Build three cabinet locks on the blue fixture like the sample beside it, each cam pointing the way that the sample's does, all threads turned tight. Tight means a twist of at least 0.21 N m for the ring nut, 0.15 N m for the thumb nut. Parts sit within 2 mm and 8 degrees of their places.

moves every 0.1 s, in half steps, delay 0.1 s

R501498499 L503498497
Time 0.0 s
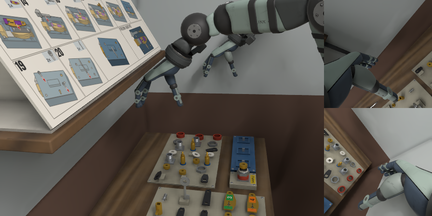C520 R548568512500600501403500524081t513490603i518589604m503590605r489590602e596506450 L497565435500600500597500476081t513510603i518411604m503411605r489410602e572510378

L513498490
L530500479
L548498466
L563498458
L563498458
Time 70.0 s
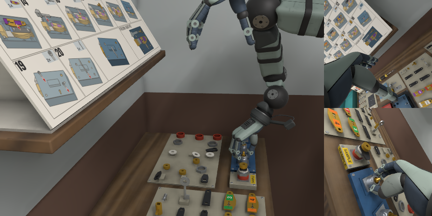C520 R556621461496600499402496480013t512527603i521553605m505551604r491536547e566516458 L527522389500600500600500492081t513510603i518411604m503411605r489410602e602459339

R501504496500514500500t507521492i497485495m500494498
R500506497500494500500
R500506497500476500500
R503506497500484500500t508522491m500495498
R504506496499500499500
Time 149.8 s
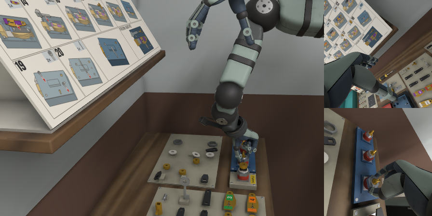C520 R556621460500600500580500560014t510522604i514560605m506538553r491537546e565517456 L527523389500600500600500492081t513510603i518411604m503411605r489410602e603459339

hold
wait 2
R501500499500510500500
R500502500500516500500
R500500500500514500500
hold
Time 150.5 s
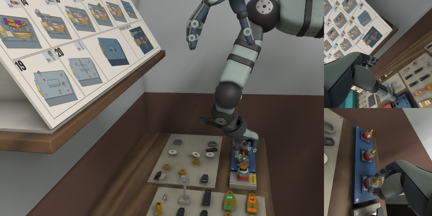C520 R556621460500600500583500556014t510522604i514560605m506538553r491537546e565518456 L527523389500600500600500492081t513510603i518411604m503411605r489410602e603459339

hold
Rt509513497i500487497
Rt503505499i499495499
Rt500499500i500501500
hold
Rt501499500
R504500499t501499500i500501500
Rt501497500i500502500
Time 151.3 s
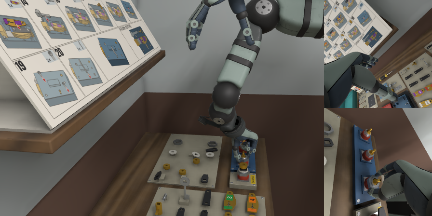C520 R556621460500600500584500554017t509520604i514562605m506538553r491537546e565518456 L527523389500600500600500492081t513510603i518411604m503411605r489410602e603459339

Rt501496500i500504500
Rt501496500
Rt501496500i500501500m500499503r500499503
R501494499t501497500i499499500m500500505r500498505
R501476499t502498500m500500505r500498506
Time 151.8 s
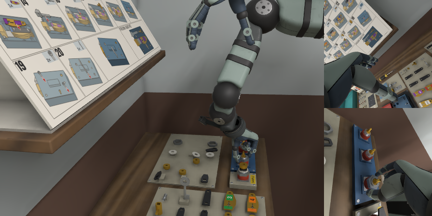C520 R556621460500600500584500554024t511516604i514566605m506537553r491536547e565518457 L527523389500600500600500492081t513510603i518411604m503411605r489410602e603459339

R497458503501496501500i499500500m500500505r500498506
R477456525500474500500t501499500m500500504
R453466549500450500500m499499504
R433484566500432500500r500500501
R425496574500420500500t500500501
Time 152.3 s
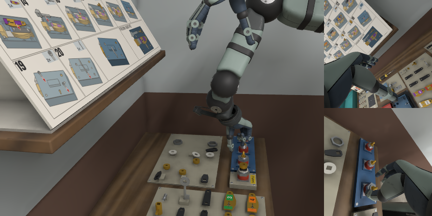C520 R551613466500600500572500569025t512514604i513565605m506537561r491533555e566511455 L527522389500600500600500492081t513510603i518411604m503411605r489410602e603459339

R422504577500416500500
R424506577501416501500t500501500
R424510577500416503500
R423512579500416503500t500499500
R423518579501416501500
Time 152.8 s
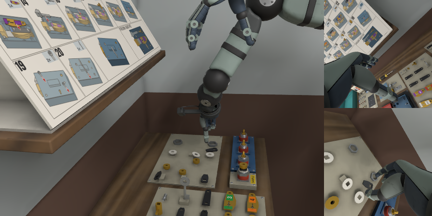C520 R531613484501600500512500599024t512514605i513565605m505536562r491534555e566510455 L527523389500600500600500492081t513510603i518411604m503411605r489410602e603459339

R427524574500416500500
R436528566499416501500
R452528553500422503500
R476516530500452503500
R494504508500482503500
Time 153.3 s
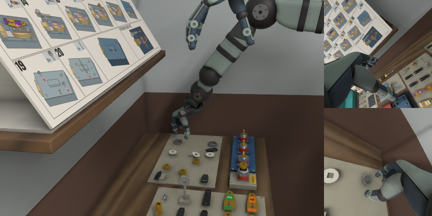C520 R510620505501600501433500574026t512513605i513565605m505536562r491534555e569517467 L527523389500600500600500492081t513510603i518411604m503411605r489410602e603459339

hold
hold
hold
hold
R503500500
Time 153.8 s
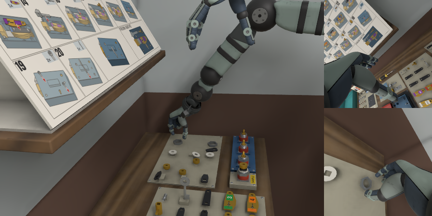C520 R509620506500600501427499569026t512513605i513565605m505536562r491534555e569518469 L527523389500600500600500492081t513510603i518411604m503411605r489410602e603459339

R503500500
hold
hold
R500512494
R497524491
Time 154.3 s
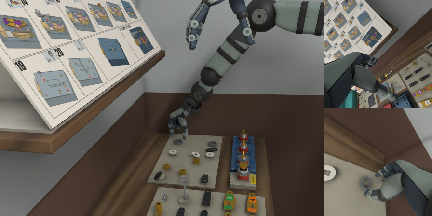C520 R509621507500600500427499569026t512513605i513565605m505536562r491534555e569519469 L527523389500600500600500492081t513510603i518411604m503411605r489410602e603459339

R497524491
R500516494t501503500i500498500
R503506497500500500500t501506500i500495500
R503500497
Rt500506500i499495500
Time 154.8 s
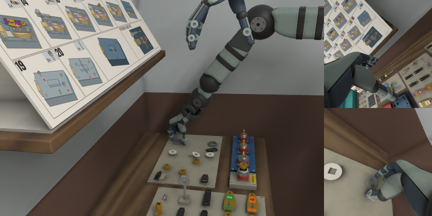C520 R508626505500600500427500569024t512513605i513563605m505536562r491534555e568524469 L527523389500600500600500492081t513510603i518411604m503411605r489410602e603459339

Rt500506500i499495500
Rt500502500i500498500
Rt501509498i501492498m500501499
Rt501516496i502485496m501500497r500500498
Rt501520495i502482495
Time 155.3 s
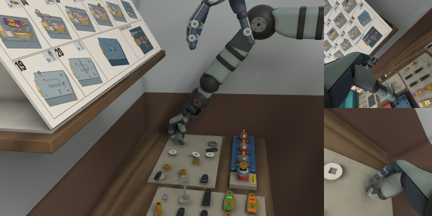C520 R508626505500600500427500569017t512518605i513558605m505536562r491534555e568524469 L527523389500600500600500492081t513510603i518411604m503411605r489410602e603459339

R501490499m500500497r500500497
R506476497500496500500t502518495m500500497
R517458489500476500500t502517495i503484495r500500498
R536448479500456500500t501514496i502487496m500500497r500500498
R558450468500446500500t501511497i502489497r500500498
